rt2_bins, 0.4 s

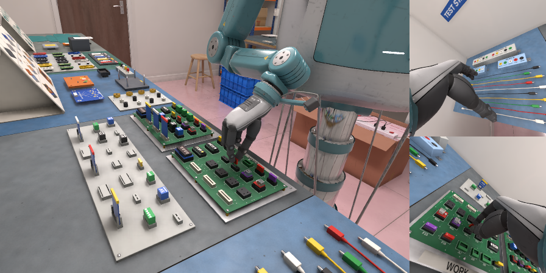R 310 -206 46, 8 -6 -100, 76 -64 10, 0, tips 15 39 124, 17 54 125, 6 45 63. L 491 113 307, 0 0 -100, -100 0 0, 96, tips 15 12 123, 21 -106 124, 4 -106 125. Base. Camera 801 -82 356, -82 -33 -47, -40 91 5

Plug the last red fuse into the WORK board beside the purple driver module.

0 127 130 128 126 129 128 255 128 128 128 128 128 128 128 128 128 128 128 128 128 128 128 0 128 128 128 128 128 128 128 128 128 128 128 128
